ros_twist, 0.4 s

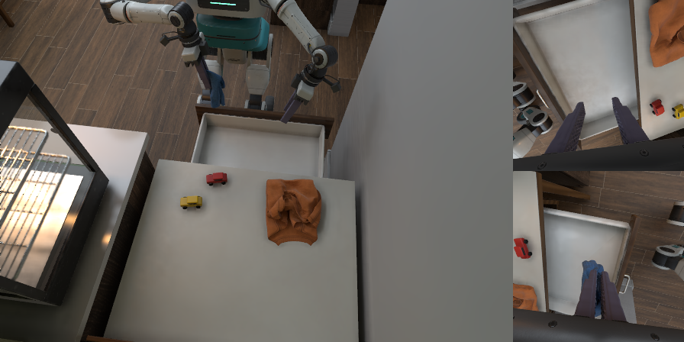R 483 -6 910, 13 25 -96, -99 0 -14, 8. L 563 288 880, 12 -35 -93, 98 -11 17, 50. Base. Camera 1348 257 1829, -49 -4 -87, -11 99 1

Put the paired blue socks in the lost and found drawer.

right_twist: {linear: {x: 0.000, y: 0.000, z: 0.000}, angular: {x: 0.00, y: 0.00, z: 0.00}}
right_gripper: {position: 0.005}
left_twist: {linear: {x: 0.000, y: 0.000, z: 0.000}, angular: {x: 0.00, y: 0.00, z: 0.00}}
left_gripper: {position: 0.050}
cmd_vel: {linear: {x: 0.044, y: 0.000}, angular: {z: 0.037}}
